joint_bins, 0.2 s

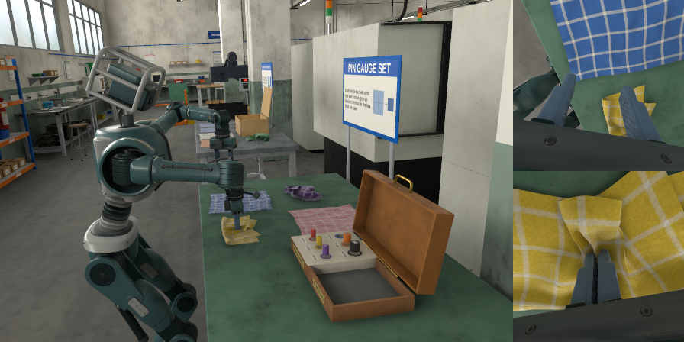R joints 85 13 -106 99 -98 73 -93, 389 6 16, 0 1 -100, 1 -100 -1, 2. L joints 128 64 -120 122 -74 87 -67, 370 276 208, 0 1 -100, 87 -49 -1, 50. Torso joints 366. Base. Camera 276 -1463 634, 13 96 -26, 99 -15 -5

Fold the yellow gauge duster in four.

127 128 127 127 127 127 127 98 128 128 128 128 128 128 128 115 128 128 128 128
